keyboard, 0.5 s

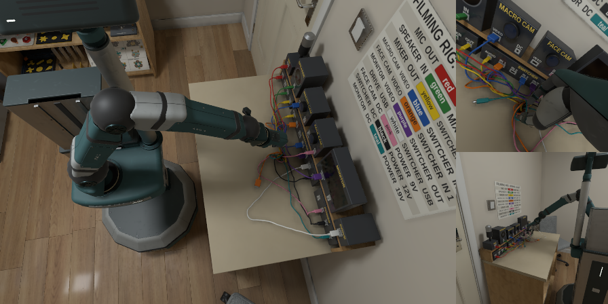R 193 882 392, 0 99 12, 100 0 2, 10, tips 15 29 124, 15 65 125, 6 43 74. Base. Camera 996, 3 92 38, 100 -4 0

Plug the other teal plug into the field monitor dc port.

> a5 f30 w36 k22 q33 l8 x1
